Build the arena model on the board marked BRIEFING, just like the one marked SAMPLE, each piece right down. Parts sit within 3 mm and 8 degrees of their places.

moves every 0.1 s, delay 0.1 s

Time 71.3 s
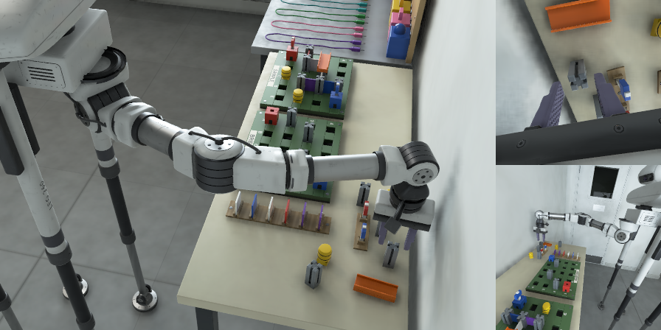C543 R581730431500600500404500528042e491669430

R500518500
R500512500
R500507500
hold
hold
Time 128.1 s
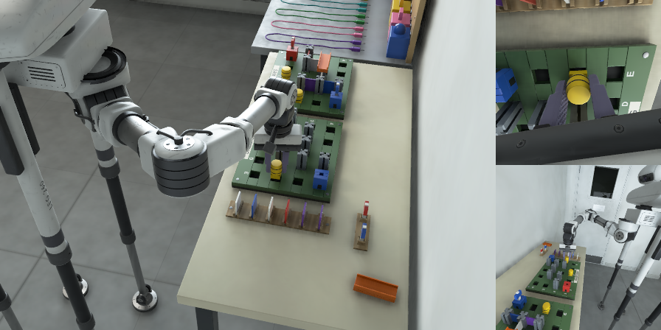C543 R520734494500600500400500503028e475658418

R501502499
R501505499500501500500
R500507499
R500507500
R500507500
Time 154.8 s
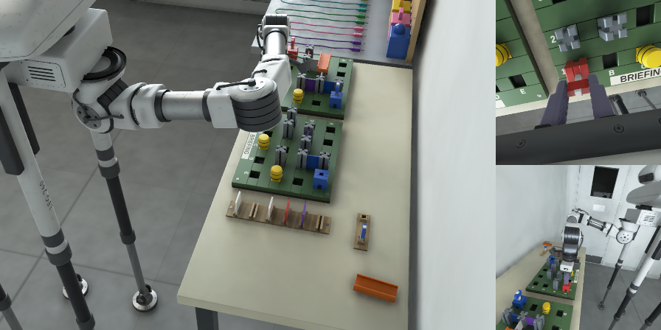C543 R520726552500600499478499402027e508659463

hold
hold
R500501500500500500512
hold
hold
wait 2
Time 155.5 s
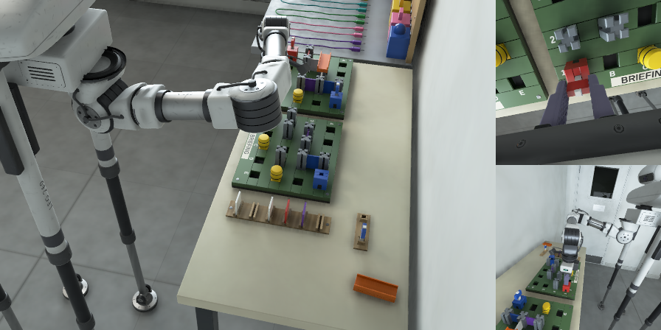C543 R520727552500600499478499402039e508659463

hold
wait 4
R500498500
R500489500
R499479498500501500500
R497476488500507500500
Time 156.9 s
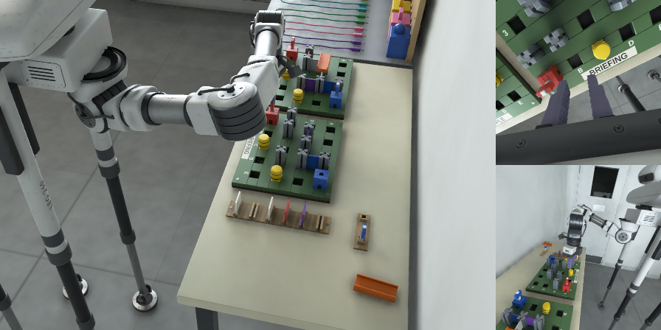C543 R514715531500600500442500419020e496650443

R485500447500527501500
R485500447499527500500
R485501448499527500500
R485502448500527501500
R486505448500527501500
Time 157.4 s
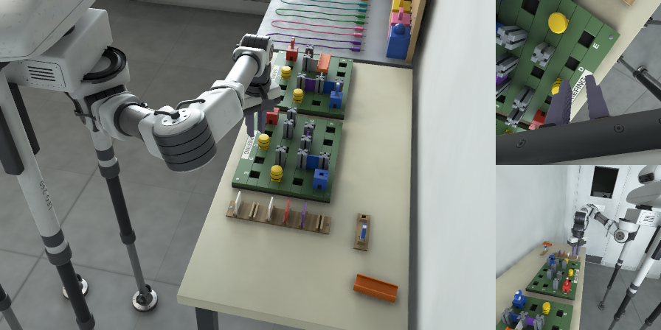C543 R506715503500600500409500458020e471647419

R486508448499527500500
R486511449499527500500
R486515450499527500500
R488520456500525500500
R490523465500521500500
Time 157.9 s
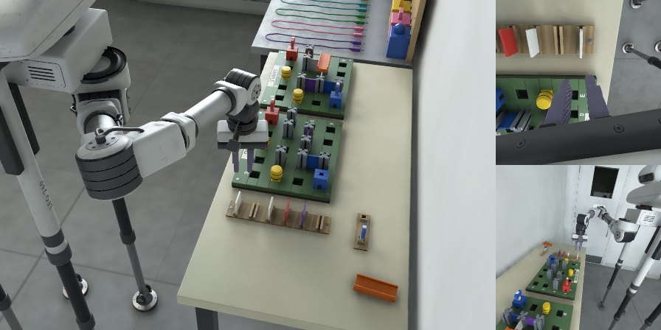C543 R499722476500600500400500507020e443650406

R494521479499515500500
R498517492499509500500
R500510498
hold
hold
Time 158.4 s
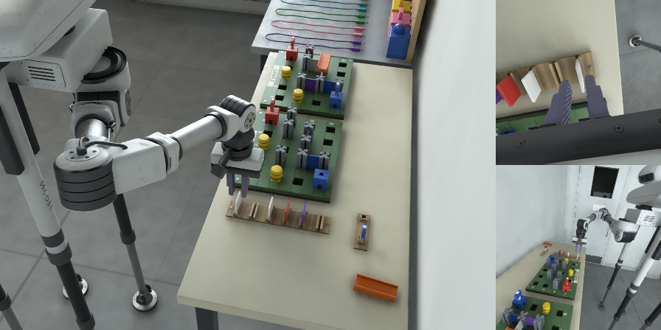C543 R497729470500600500403500522020e438652405

hold
R499508501
R498516502
R499519502
R500518501
R500514500
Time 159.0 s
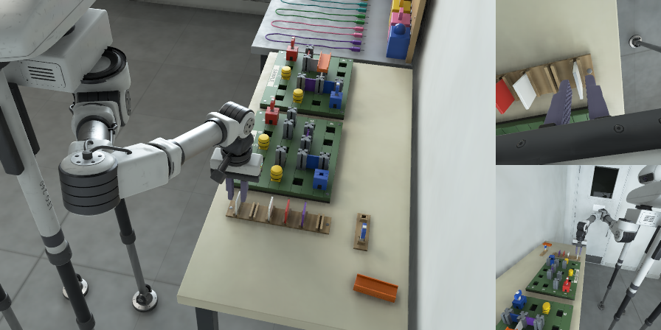C543 R497736471500600500402500522020e441655404

R500509500
R500504500
hold
hold
R500500500500500500480
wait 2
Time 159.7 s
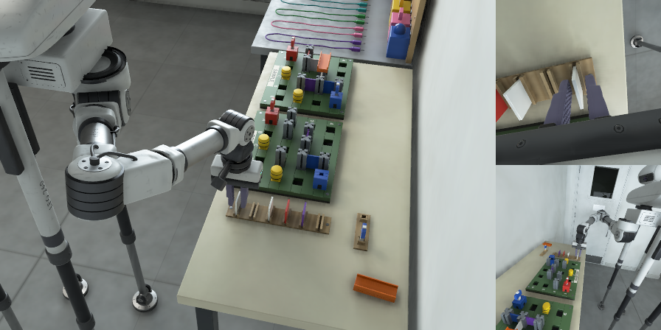C543 R497739471500600499402500522020e441656404

hold
hold
hold
hold
hold
R500491500
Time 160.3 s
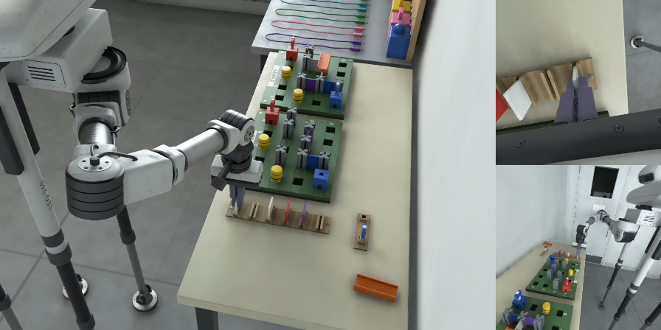C543 R497739471500600499402500522003e441656404

R500480501500499500500
R502473504500492500500
R506470509500484501500
R512469519500479501500
R518469528500475500500
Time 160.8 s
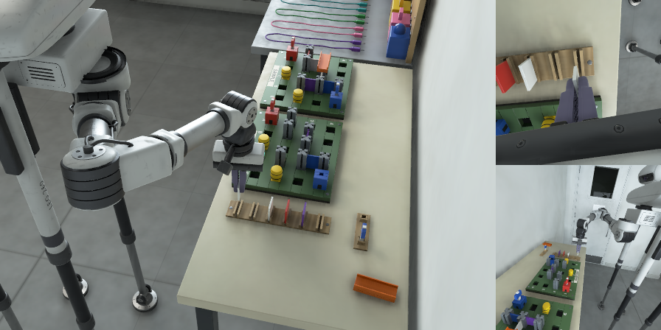C543 R499725475499600499400499502003e444651406

R523474535500473500500
R525480540500472500500
R526486542501472500500
R527491542501473500500
R528495543500473500500
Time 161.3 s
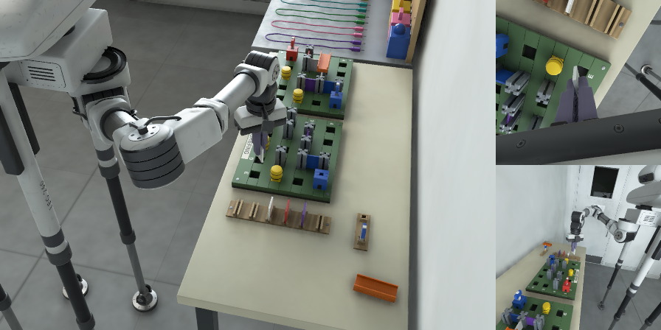C543 R513715496499600500412499452003e470649417

R528498544500472500500
R528500544501472500500
R528501543501472500500
R528503542500473499500
R527504542500474499500
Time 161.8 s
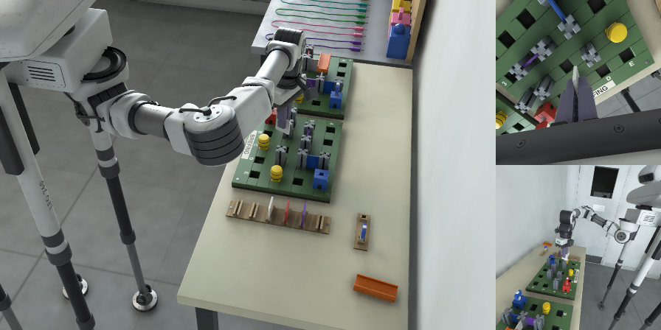C543 R528715520499600499448499414003e493653437

R524505538500476499500
R520507530500479500500
R513509519501486500500
R507510509501493499500
R502506503
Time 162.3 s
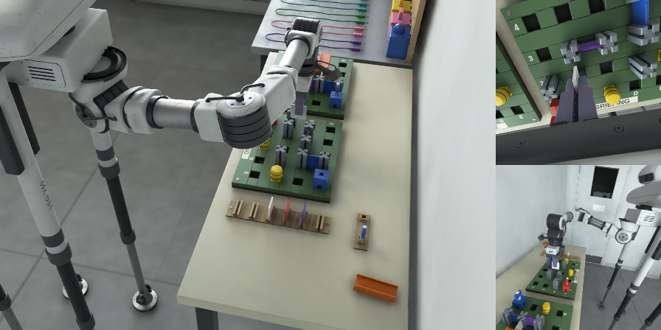C543 R537720534499600500478500402003e502658450

R500502501
R500500500500500500500
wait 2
R500503500
R500506500
R501507500
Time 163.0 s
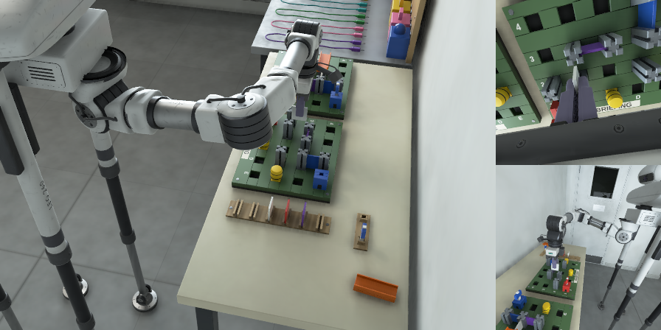C543 R537721534500600500479500402003e503659450

R501508500
R500511500
R500515500
R500518500
R500520500
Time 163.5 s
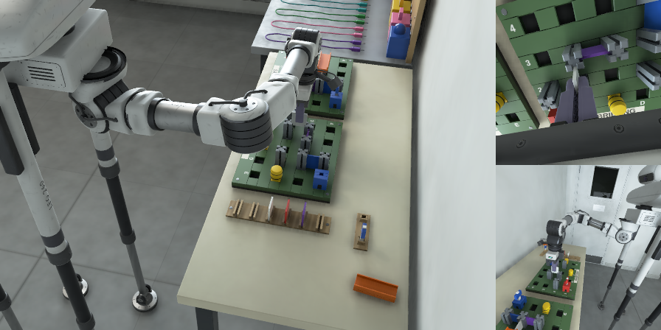C543 R537727534500600500479500402003e503663450

R500518500
R500515500
R500511500
R500507500
hold
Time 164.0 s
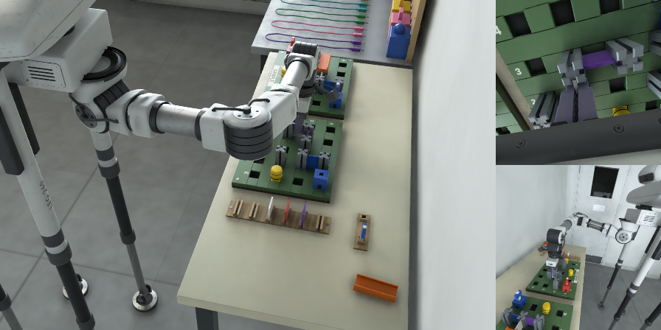C543 R537735534499600500479500402003e504666450

hold
hold
R500500500500500500512
hold
hold
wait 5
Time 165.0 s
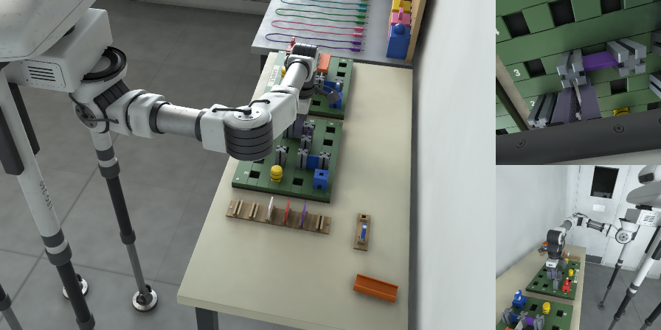C543 R537736534500600500479500402015e504666450

hold
hold
R500499500
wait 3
R500494500
R500482500
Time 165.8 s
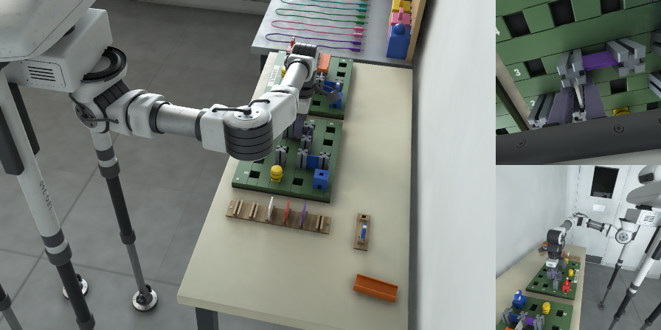C543 R537735534499600500479500402015e504666450

R500475496500503500500
R499474489500509500500
R499478478500516500505
R499485464500523500500
R499491453500528500500
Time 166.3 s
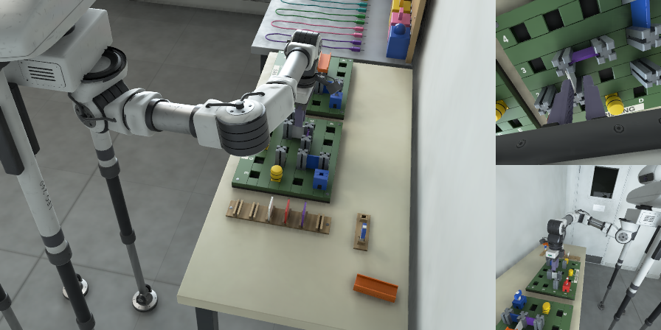C543 R537723527500600500462500408015e498659443

R499495447500532501500
R500497445500533501500
R499499444499534500500
R499501444499534500500
R499502444500533500500
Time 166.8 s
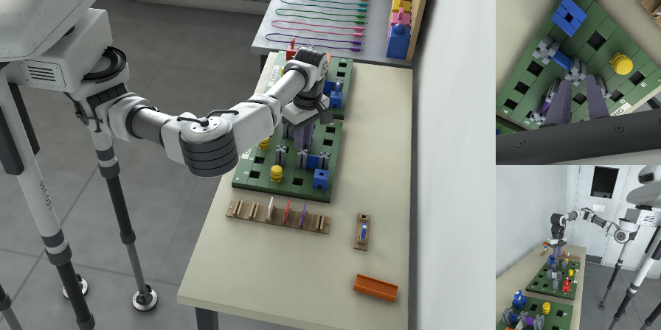C543 R537721498500600499416499446020e481655424

R499504444500533500500
R499506444499533500500
R500508448499531500500
R500510456500527500500
R499513468500521500500
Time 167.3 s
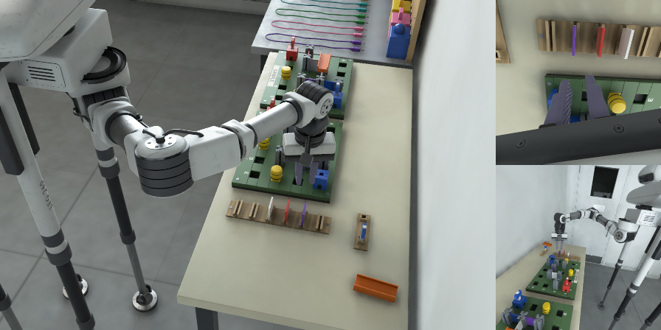C543 R536724469499600500400499504020e465655413

R500514481500514500500
R500511492500507500500
R500506497499503500500
hold
hold
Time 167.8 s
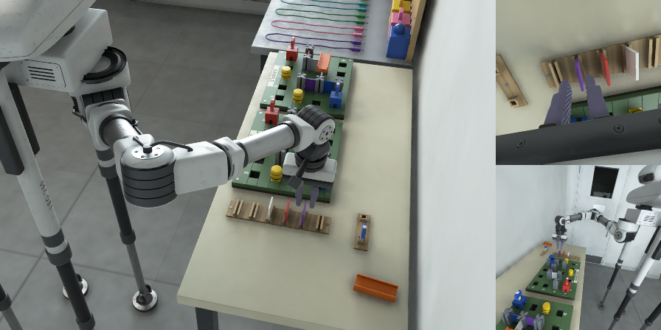C543 R536729461499600499403499523020e463656411

R499508501
R499516502
R499520502
R500518501
R500514500
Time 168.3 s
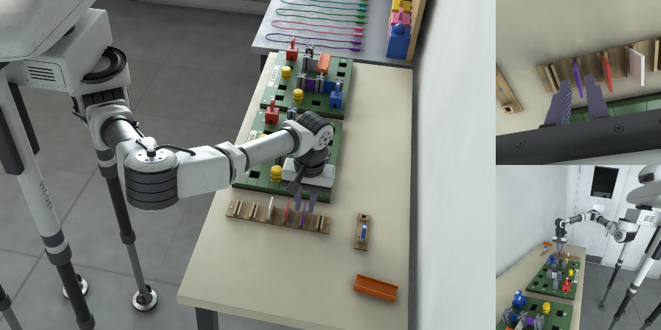C543 R536736462499600499403499523020e464660411

R500509500
R500504500
hold
hold
R500500500500500500480
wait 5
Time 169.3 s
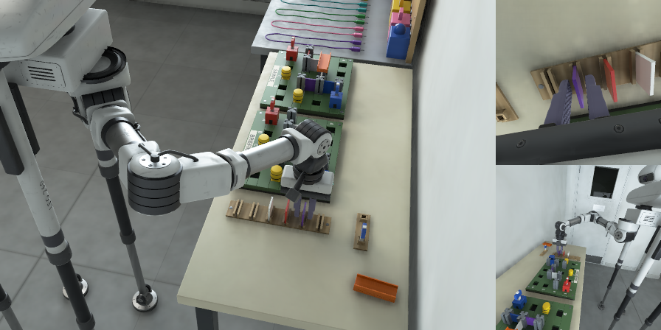C543 R536739462499600499403499522020e464661411

hold
hold
hold
hold
R500491500
R500482500500498500500
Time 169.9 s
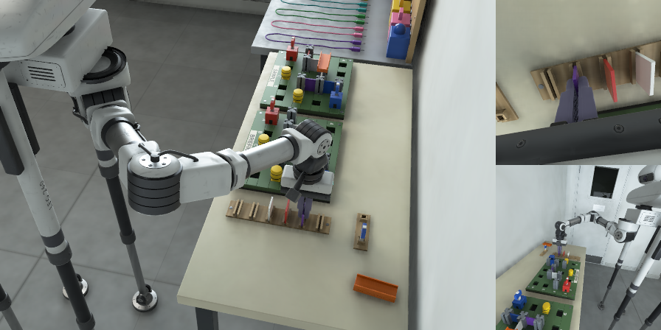C543 R536739462499600499403499522003e464660411

R499476501500492500500
R499475503500485500500
R499471507500478500500
R499468512500473501500
R498468520500469501500
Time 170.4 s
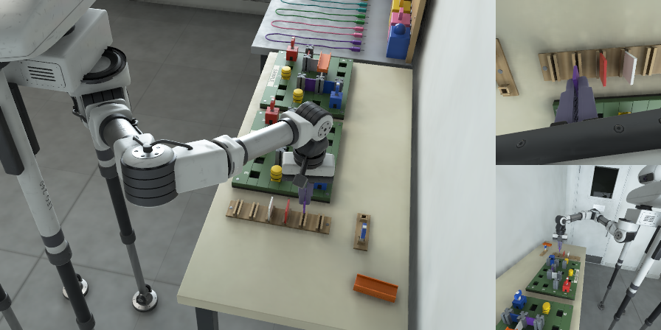C543 R535725464500600499400500496003e463654412

R497472528500467500500
R496482536500466500500
R495492541500466501500
R496498543500467501500
R496501543500467500500
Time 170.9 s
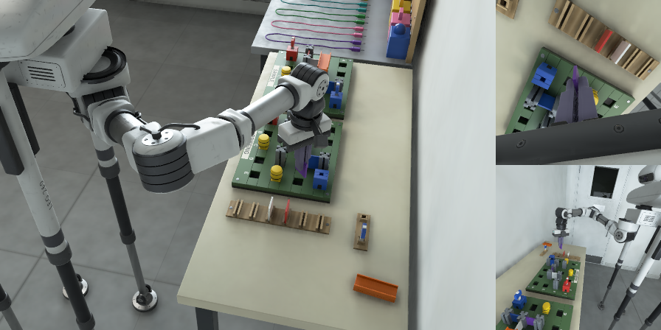C543 R534714482499600499421499438003e473653418

R496503542501467500500
R496504540501469500500
R496506535500473500500
R497508528500477500500
R498510518501484500500
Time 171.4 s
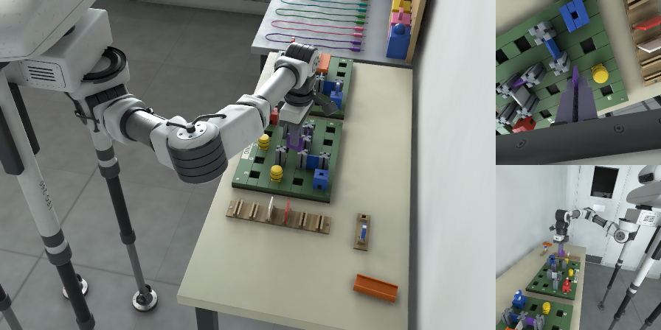C543 R531717503500600499467499406003e485657427

R499510509501491500500
R499507503
hold
hold
hold
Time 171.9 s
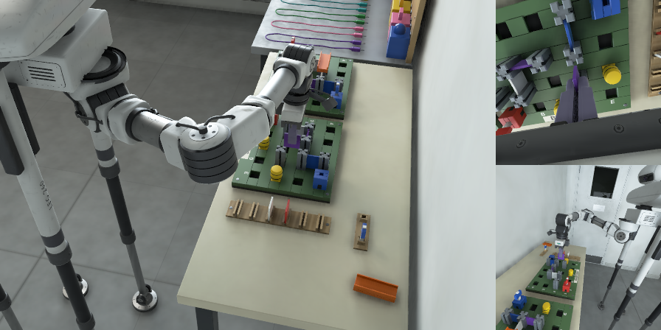C543 R531720506500600500478500402003e486659428

R501503500
R502506500
R501507500
R500508500
R500511501
R500515501
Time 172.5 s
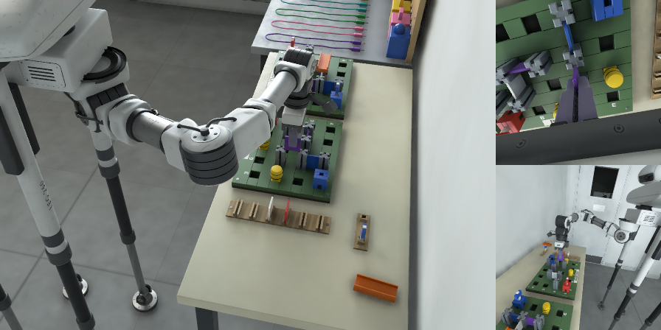C543 R531724506500600500478500402003e487661428

R500518500
R500520499
R500518500
R500515500
R500511500
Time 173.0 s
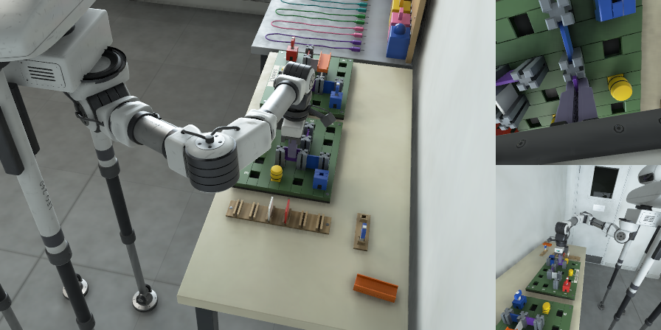C543 R531733507500600500478500402003e488665428

R501506500
R500502500
R500501500
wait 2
R500501500500500500512
hold
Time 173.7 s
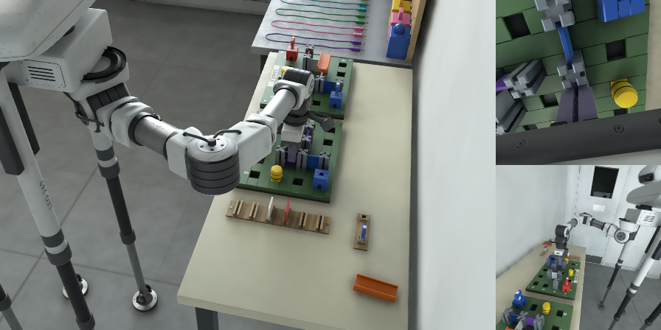C543 R531736507500600500478500402003e488666428

hold
R500500500
hold
hold
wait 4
R500494500
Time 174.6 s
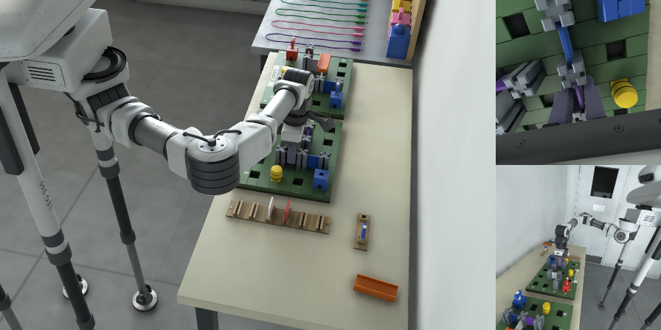C543 R531736507500600500478500402015e488666428

R500483500
R500477498500502500500
R499477496499506500500
R498481491500513500505
R498485483500520500500
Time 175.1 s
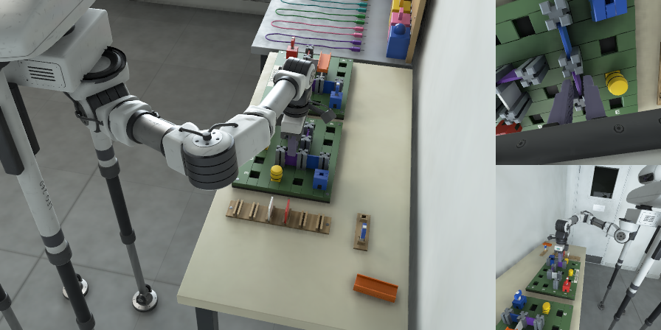C543 R531726505500600499472499404015e486660427

R497489475500526500500
R496492469500531500500
R496495465500534500500
R496497464500535500500
R496499464500535500500
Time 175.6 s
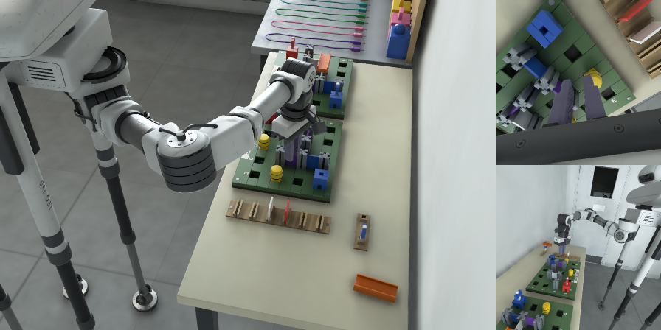C543 R529721490500600499426500433020e473656418

R495502464500535500500
R495504465500534500500
R496506465500534500500
R497509468500532500500
R497512474500528500500
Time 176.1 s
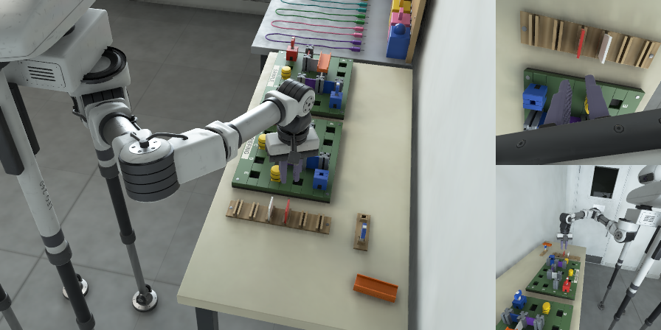C543 R527723471500600500400500492020e459654410

R498513482500522500500
R499513490500515500500
R499510495499508500500
R500505499499503500500
hold
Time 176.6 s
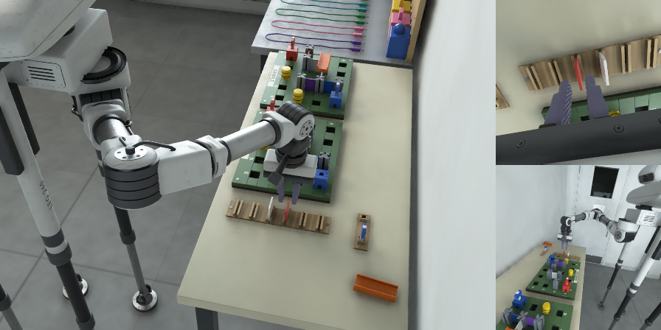C543 R526729464499600499402500522020e457655409

hold
hold
R500508501
R500516501501499500500
R500520501
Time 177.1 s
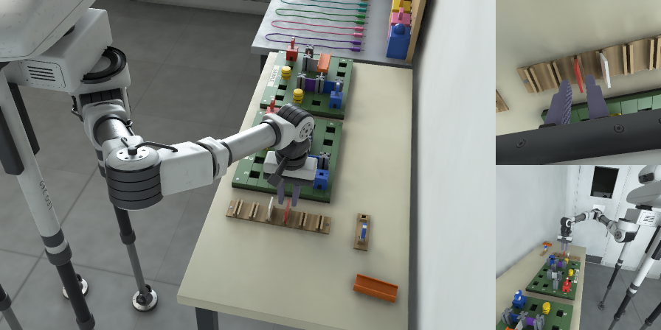C543 R526733464499600500402499522020e457657409

R500519500
R500514500
R500508500
R500504500
hold
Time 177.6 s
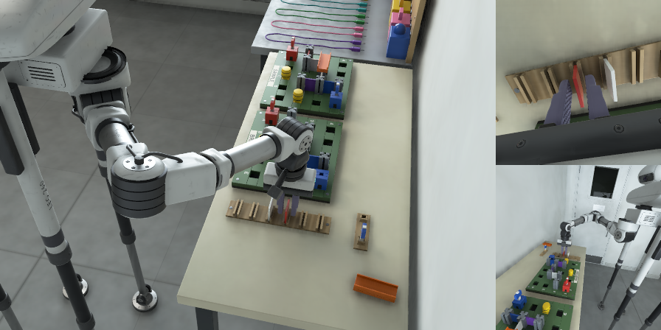C543 R526739464499600500402499521020e458660408

hold
R500499500500499500480
R500500500
hold
hold
hold
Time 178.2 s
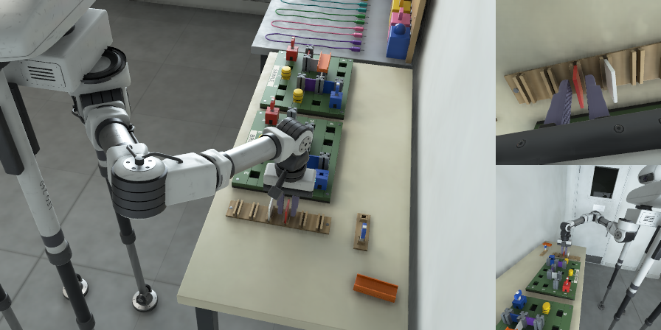C543 R526739464499600500402499520010e458660408

hold
hold
hold
R500488500
R500474503
R500464513
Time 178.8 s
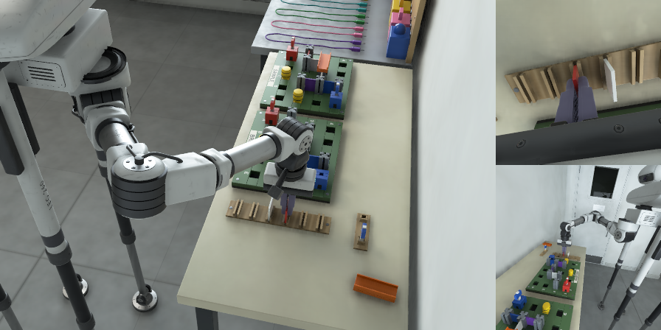C543 R526736464499600500402499521003e458657409

R501460526
R503464539
R504472548500501500500
R504480552
R504486554e537505522
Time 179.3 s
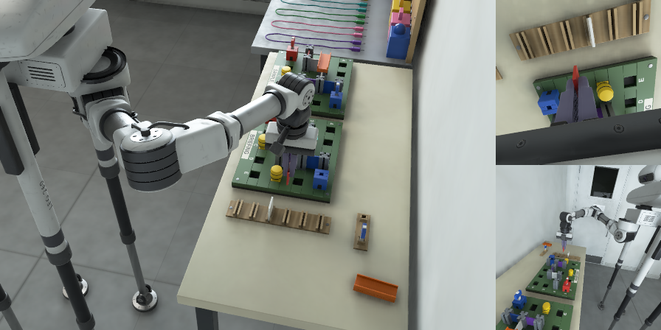C543 R527718483500600500402500521003e469648418

R504492555e540511525
R504497556
R504499557
R504501557
R504502556
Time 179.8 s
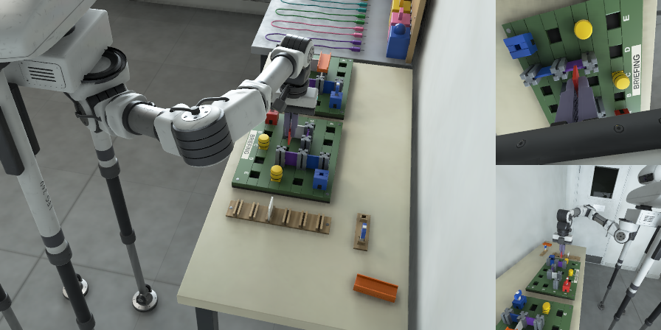C543 R529715513499600499402499521003e490649436

R504503555
R504505552
R504507546
R502510530
R501511515
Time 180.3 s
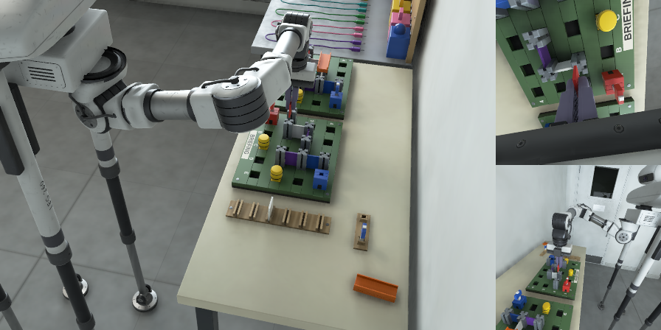C543 R531718540499600499402499521003e503650456

R501507505
R500502501501500500500
R500500500
hold
hold
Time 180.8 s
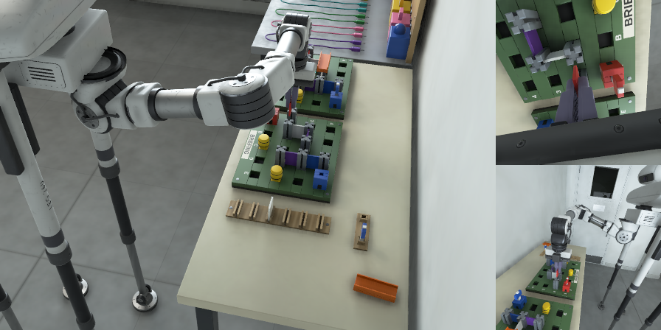C543 R532720542499600500402499521003e504652457

R500503499
R500506498
R500508498
R500508499
R500511500
R500515500
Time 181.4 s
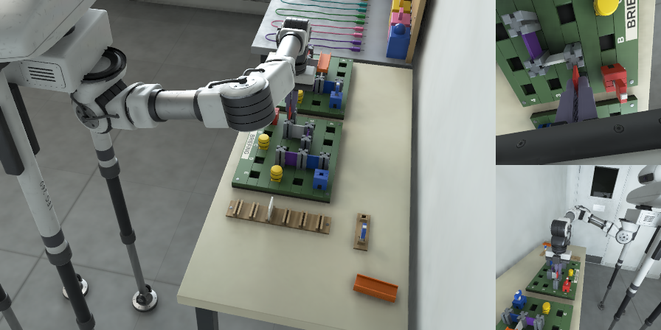C543 R532724542500600500402500521003e504654457

R500519500
R501520500
R500518500
R500515500
R500510500
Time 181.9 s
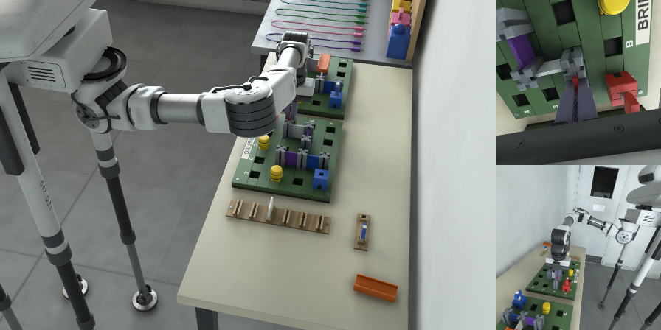C543 R532734542499600500402499521003e505658457

R500506500
R500503500
hold
hold
R500501500500500500512
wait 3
